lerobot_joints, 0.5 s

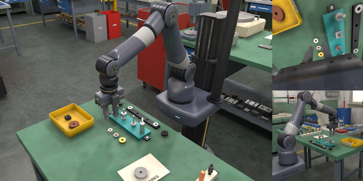R joints -2 36 74 0 71 -87, 556 21 902, 0 0 -100, -100 1 0, 31. Torso joints 397. Base. Camera 999 660 1475, -58 -64 -51, -74 67 1
{"j1.pos": -2.3, "j2.pos": 35.7, "j3.pos": 73.6, "j4.pos": 0.2, "j5.pos": 70.6, "j6.pos": -87.5, "grip.pos": 28, "t1.pos": 397.0, "forward.pos": 0.0, "left.pos": 0.0, "turn_left.pos": 0.0}

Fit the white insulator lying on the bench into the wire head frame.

{"j1.pos": -2.4, "j2.pos": 39.9, "j3.pos": 75.3, "j4.pos": 0.3, "j5.pos": 64.5, "j6.pos": -87.4, "grip.pos": 28, "t1.pos": 397.0, "forward.pos": -0.1, "left.pos": 0.0, "turn_left.pos": 0.0}
